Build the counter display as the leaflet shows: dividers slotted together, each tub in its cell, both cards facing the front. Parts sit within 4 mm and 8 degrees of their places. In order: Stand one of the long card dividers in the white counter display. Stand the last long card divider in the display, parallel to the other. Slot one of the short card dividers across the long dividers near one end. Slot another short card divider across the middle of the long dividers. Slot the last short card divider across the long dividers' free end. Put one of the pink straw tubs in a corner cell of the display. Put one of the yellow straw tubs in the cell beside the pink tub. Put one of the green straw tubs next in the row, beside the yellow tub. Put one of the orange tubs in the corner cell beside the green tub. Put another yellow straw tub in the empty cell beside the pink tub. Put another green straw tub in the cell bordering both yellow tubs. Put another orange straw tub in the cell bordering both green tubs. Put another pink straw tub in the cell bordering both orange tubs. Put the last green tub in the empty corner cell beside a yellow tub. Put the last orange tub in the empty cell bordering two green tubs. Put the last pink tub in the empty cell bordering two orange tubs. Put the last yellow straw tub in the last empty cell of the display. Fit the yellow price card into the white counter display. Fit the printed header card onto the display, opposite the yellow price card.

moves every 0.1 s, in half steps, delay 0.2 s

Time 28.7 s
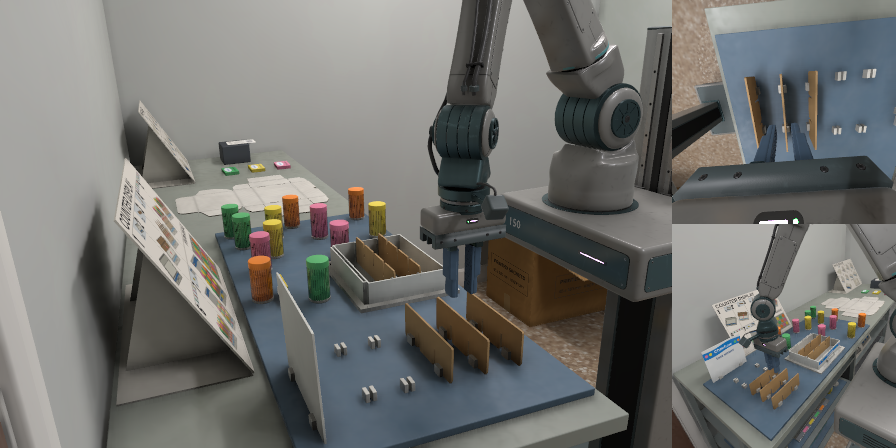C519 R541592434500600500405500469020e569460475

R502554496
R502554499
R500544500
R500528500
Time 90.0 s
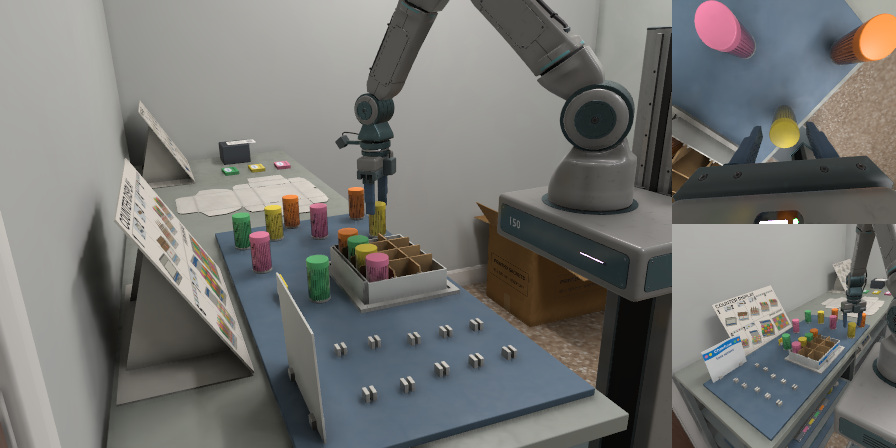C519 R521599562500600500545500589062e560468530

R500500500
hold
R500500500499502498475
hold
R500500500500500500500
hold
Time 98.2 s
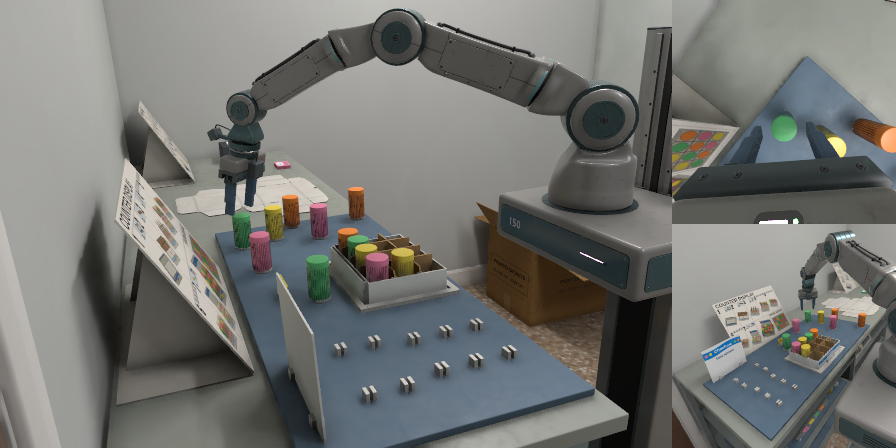C519 R442592553481598509546500589062e531503522

R500538500
R500530500
R500516500
R500506500
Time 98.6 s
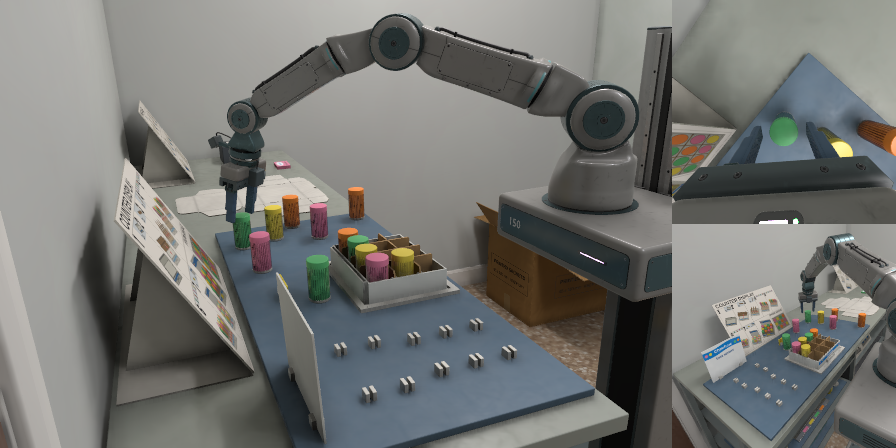C519 R442597553482598509546500589062e530505522

hold
hold
hold
R502500499500502500475
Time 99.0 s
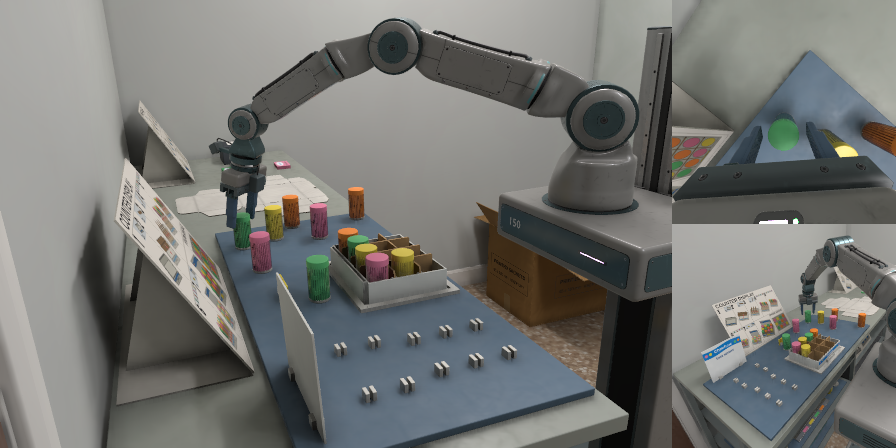C519 R442599553481598509546500589062e529506523

hold
hold
hold
R499498498
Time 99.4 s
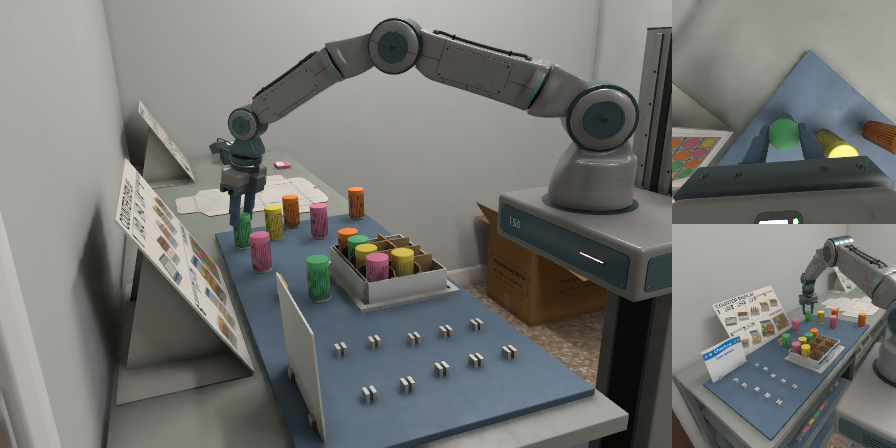C519 R442599553481598509546500589040e529506522

R499490498
R502474499
R508442495
R520412487
R547394465
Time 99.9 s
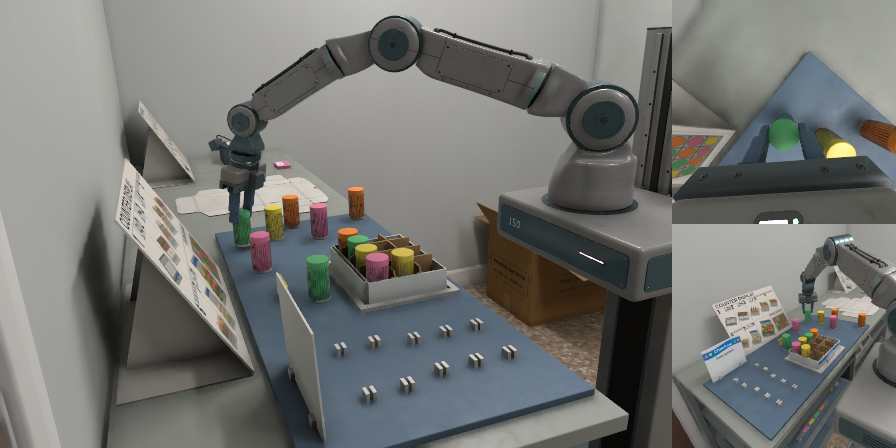C519 R442596552482598509546500589040e530505522

R576400444
R599428425
R611460417
R616486414
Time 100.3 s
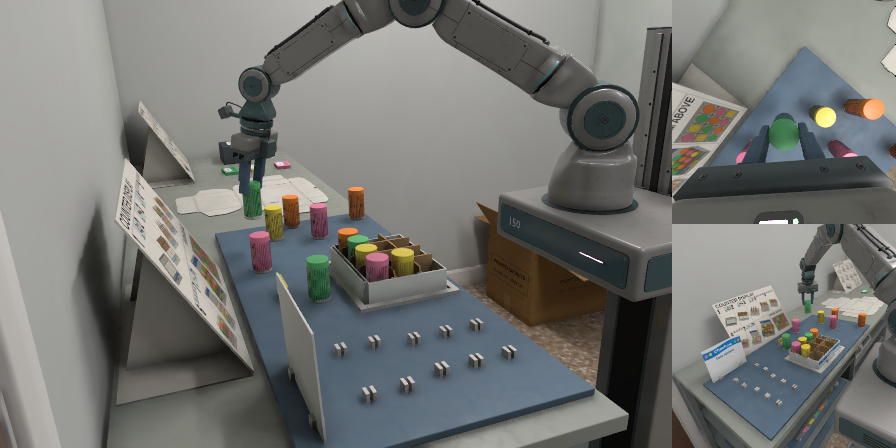C519 R453577545481598509546501589040e539486517

R617494415
R617498415
R616500414501498497500
R616500414
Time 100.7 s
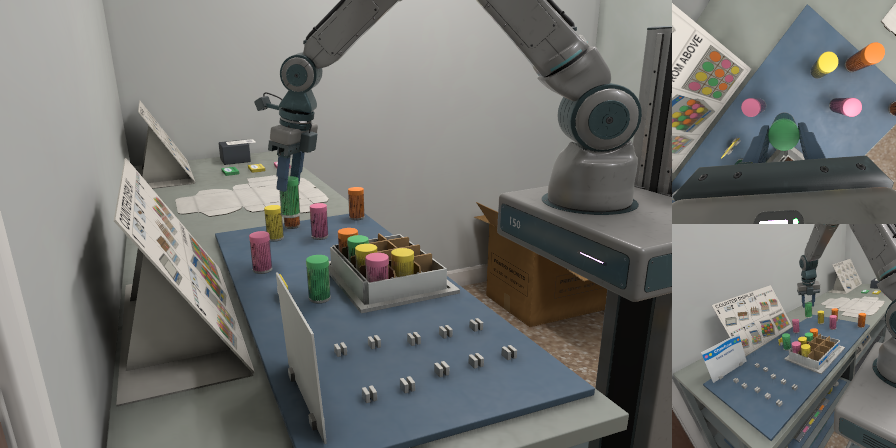C519 R476574528481598509546501589040e555467507

R616500414
R615500417500500500500
R612500419
R600500426
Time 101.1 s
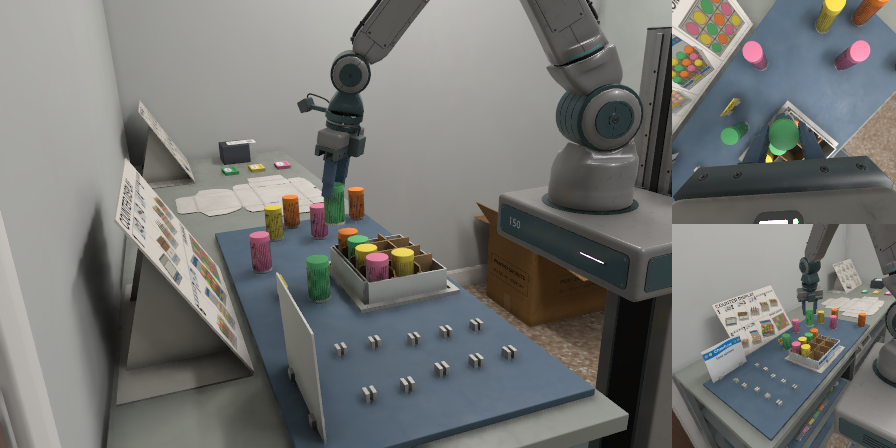C519 R499574511481598510546500589040e570456498

R585502436
R561510454
R538520471
R520532487
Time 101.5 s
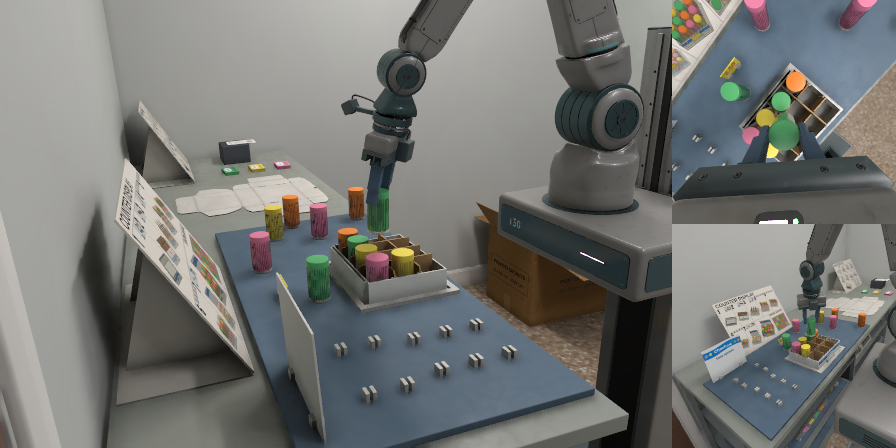C519 R518574497481598510546500589040e584450493

R508540495
R502532499
R497518499
R500506500
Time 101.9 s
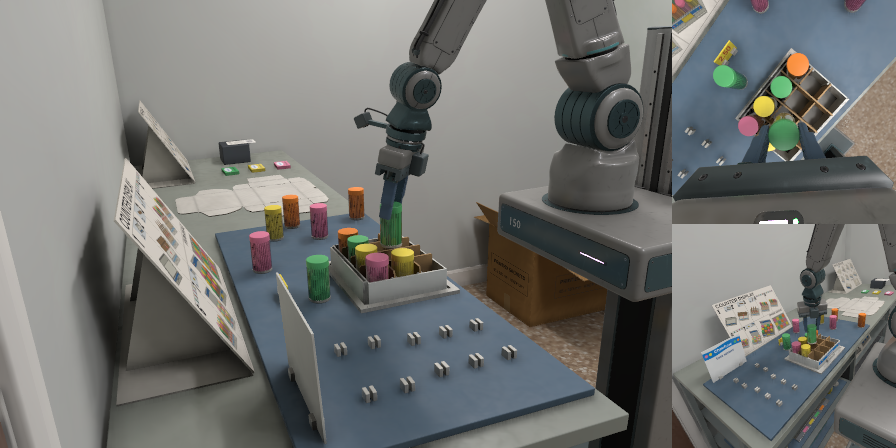C519 R522581494481598510546500589040e583450490

R500502500
hold
hold
R502500499
R503504501
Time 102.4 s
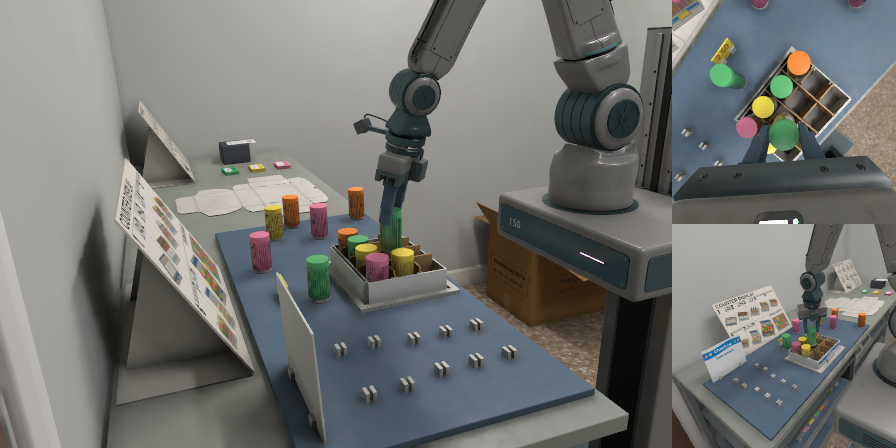C519 R521582494481598510546500589040e581451489

R503518501
R502534499
R502550499
R502558499
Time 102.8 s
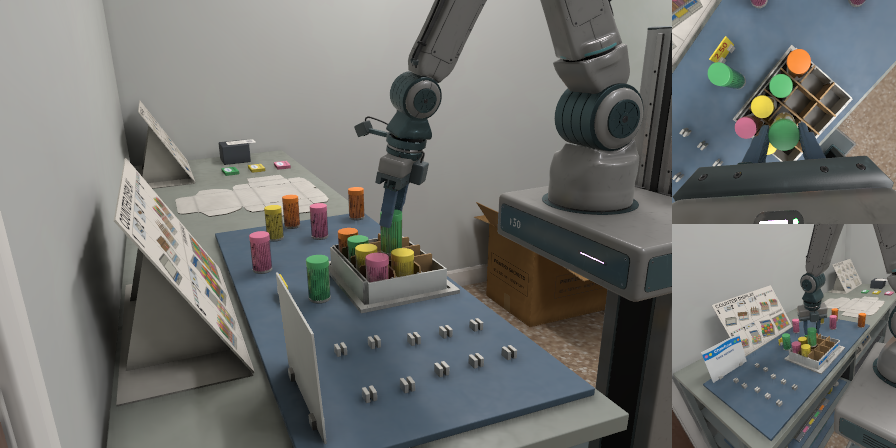C519 R522584494481598510546500589040e580452489

R500556500
R500546500
R500530500
R500516500
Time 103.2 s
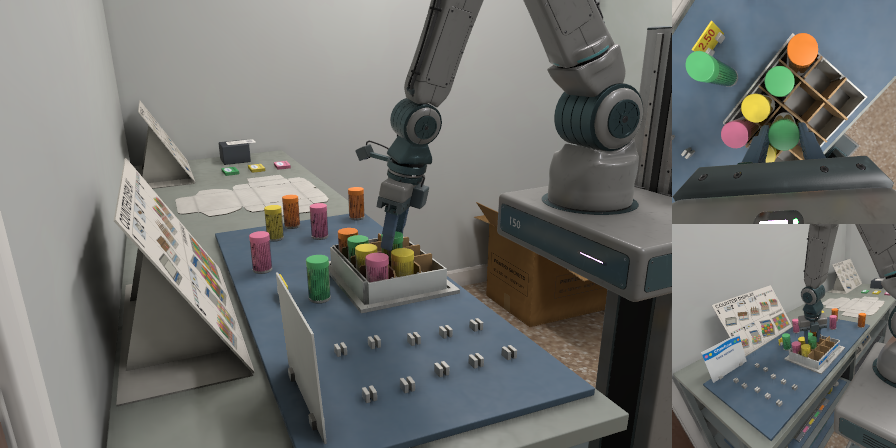C519 R522595494482598510546500589040e570457485

hold
hold
hold
R500500500500500500522
hold
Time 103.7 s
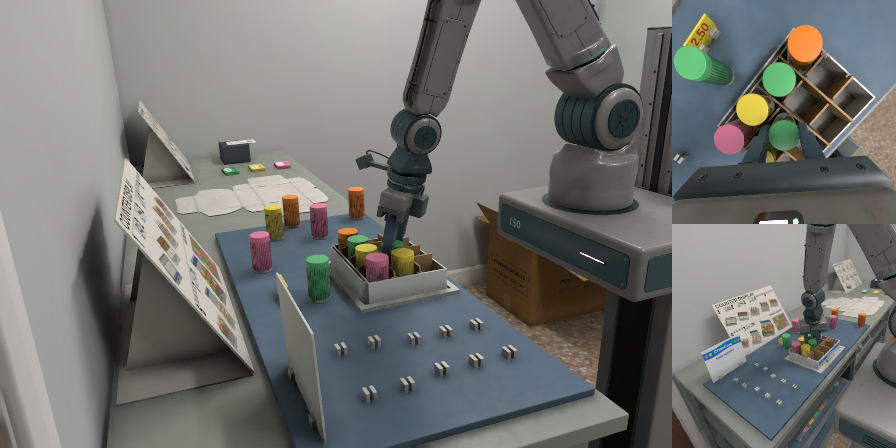C519 R522598494481598510546500589040e566460484

hold
hold
R500494500
R500484500
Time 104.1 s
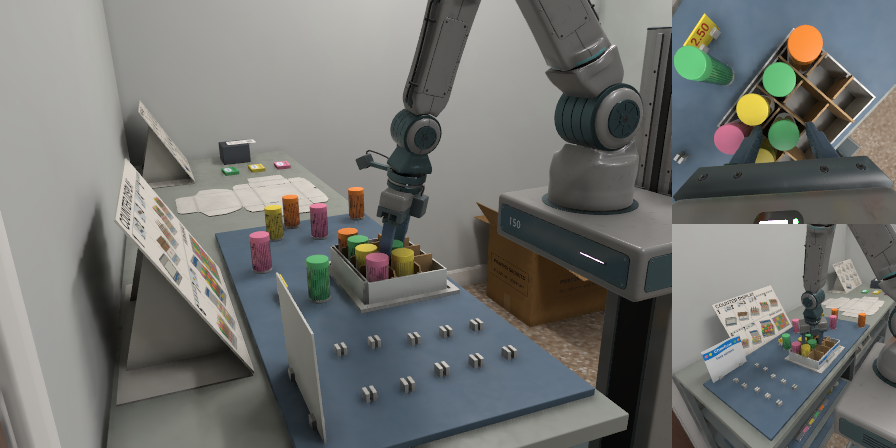C519 R522598494481598510546500589062e566460484

R501466502
R500446504
R498444523499500498500
R493460552498500497500
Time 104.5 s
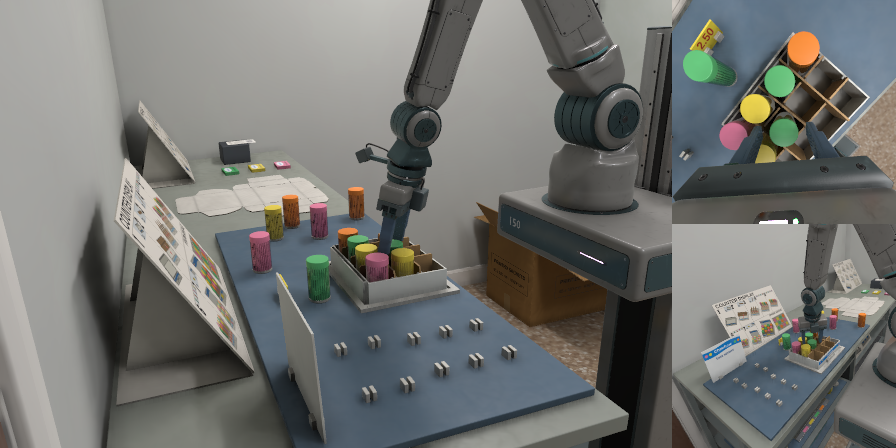C519 R522594494481598510546500589062e569458485

R490482587497502495500
R487496613497500495500e491502589
R486500630496500493500
R484500638496500493500
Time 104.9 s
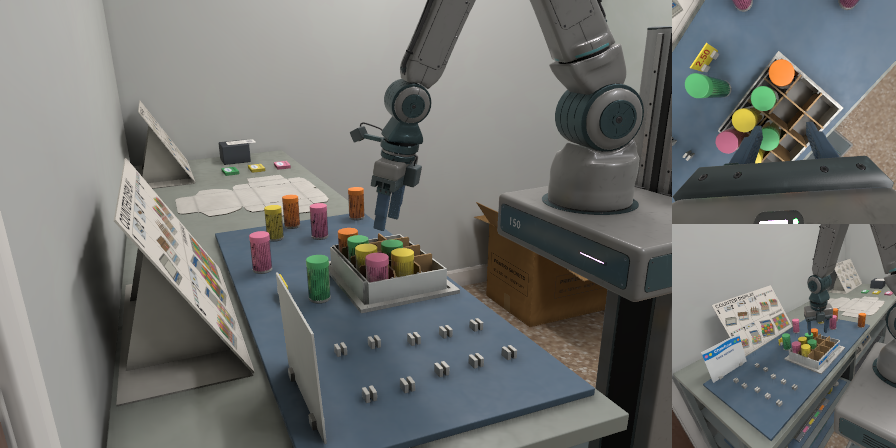C519 R520587509484598508546500589062e574454499

R485502640497500492500
R486500637497500492500
R486500637497500492500
R484500638497500495500
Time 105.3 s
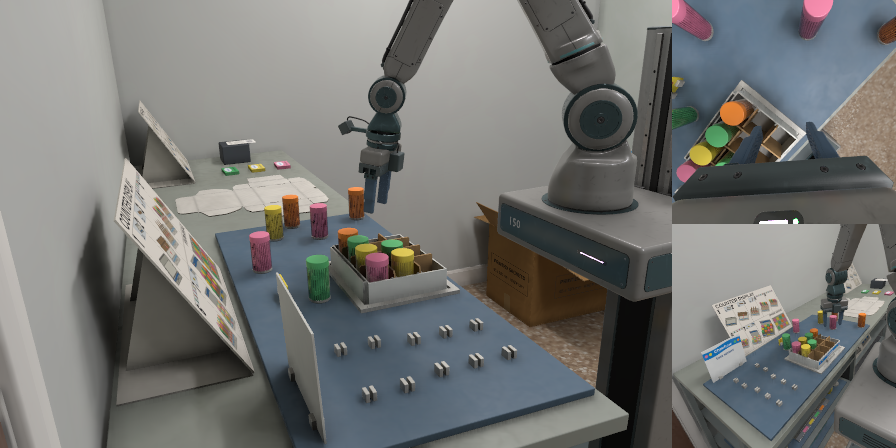C519 R518587533489599506546500589062e572456514

R486502637497500495500
R485500636496500493500
R485500636497500492500
R485500636498500494500
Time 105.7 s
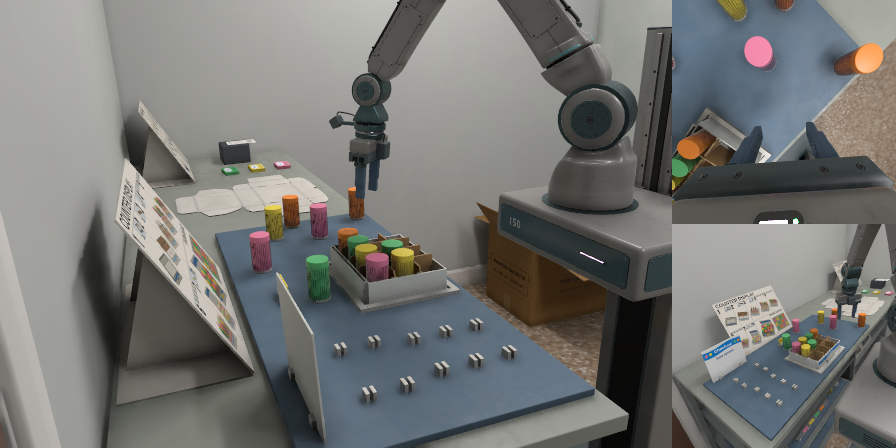C519 R515587560493600503546501589062e570462530

R487502625498502494500
R489500609497502495500
R491504582498500497500
R494508554
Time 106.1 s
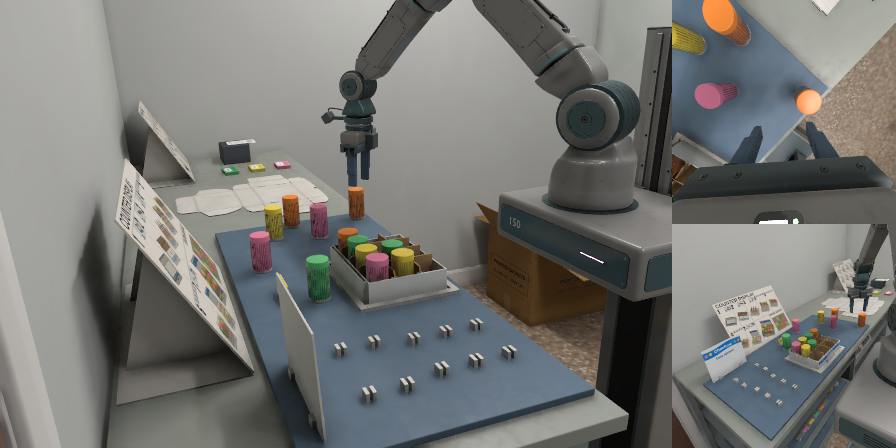C519 R512587586498600500546500589062e567471544

R497514528502500499500
R499518513
R498518504
R500514500
